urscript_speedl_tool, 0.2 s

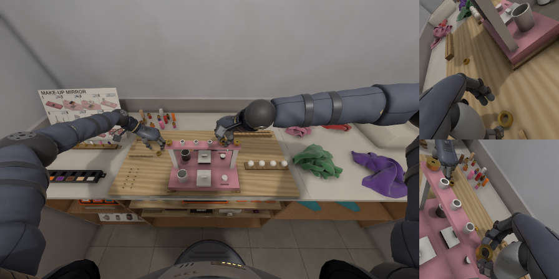R 55 405 360, -1 100 2, -50 -2 86, 22, tips 15 29 124, 23 66 125, 6 65 125, -10 43 56, -22 41 51. L -285 582 467, 2 100 1, -100 2 0, 44, tips 15 -18 124, 23 -76 125, 6 -77 125, -10 -40 66, -22 -39 60. Base. Head 0 48. Camera 1455, 0 74 67, 100 0 0

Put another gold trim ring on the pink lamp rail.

speedl(in_tool([0.000, 0.002, 0.024, 0.00, 0.00, 0.00]), a=5) # right
rq_move(236) # right
set_thumb([0.000, 0.000, 0.000]) # right
set_index([0.000, 0.000, 0.000]) # right
set_middle([0.000, 0.000, 0.000]) # right
set_ring([0.000, 0.000, 0.000]) # right
set_little([0.000, 0.000, 0.000]) # right
speedl(in_tool([0.000, 0.002, 0.094, 0.00, 0.00, 0.00]), a=5) # left
rq_move(138) # left
set_thumb([0.000, 0.000, 0.000]) # left
set_index([0.000, 0.000, 0.000]) # left
set_middle([0.000, 0.000, 0.000]) # left
set_ring([0.000, 0.000, 0.000]) # left
set_little([0.000, 0.000, 0.000]) # left
set_base([0.000, 0.000, 0.00])
set_head([0.00, 0.00])
